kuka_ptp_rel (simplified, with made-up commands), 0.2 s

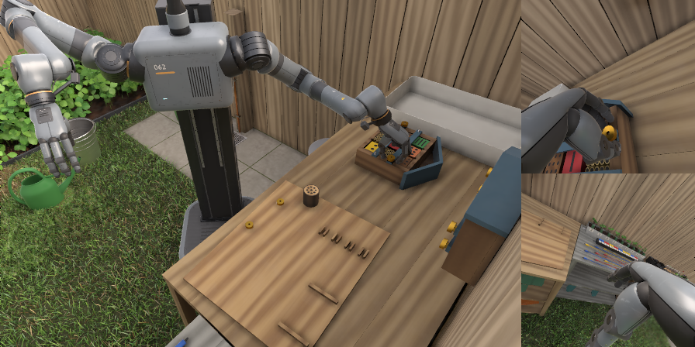R joints 51 126 -34 143 108 -46 28, 451 -261 353, 0 1 -100, 94 34 1, 96, tips 17 -13 122, 29 106 123, 6 107 125, -18 107 121. L joints -38 34 39 118 26 -74 46, 251 666 100, 1 -2 -100, -41 -91 2, 33, tips 17 -22 123, 26 -71 125, 6 -71 124, -13 -40 66. Torso joints 662. Base. Camera 1196 233 946, -73 -1 -68, 3 100 -5

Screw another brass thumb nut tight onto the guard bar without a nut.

R: PTP_REL {A1 0.06, A2 0.13, A3 -0.10, A4 0.01, A5 0.14, A6 0.10, A7 -0.15}
L: PTP_REL {A1 8.48, A2 -0.83, A3 -3.63, A4 -3.01, A5 -13.13, A6 -15.20, A7 20.04}
L: GRIP(32.7)
